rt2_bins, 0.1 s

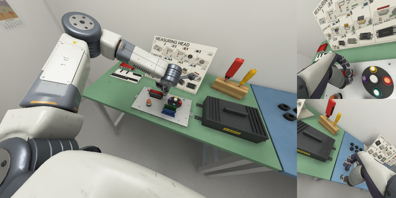R 395 -456 187, 0 0 -100, 98 -21 0, 28, tips 15 26 125, 24 68 125, 7 68 125, -10 40 66, -21 40 60. L 561 110 74, 1 -1 -100, -88 -47 0, 33, tips 15 -23 124, 24 -71 126, 7 -70 125, -10 -40 66, -21 -39 60. Base. Head 23 49. Camera 122 30 507, 60 26 -76, 39 -92 0

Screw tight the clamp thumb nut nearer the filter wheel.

0 128 128 128 128 128 128 182 128 128 128 128 128 128 128 128 128 128 128 128 128 128 128 128 128 128 128 128 170 168 128 128 128 128 128 128 128 128 128 128 128 128 128 128 128 128 128 128 128 128
